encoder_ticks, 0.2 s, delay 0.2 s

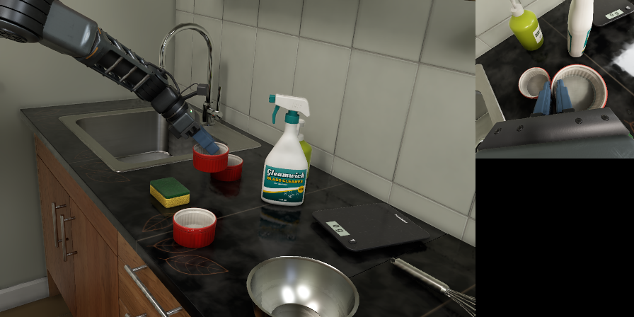R joints 114 102 -117 111 38 -46 -90, 557 -590 955, 34 -62 -71, -88 -47 -1, 12. Torso joints 342. Camera -457 -1036 1370, 87 32 -37, 37 -92 8
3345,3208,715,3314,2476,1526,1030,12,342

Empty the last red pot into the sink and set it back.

3341,3203,720,3347,2453,1495,1047,0,342
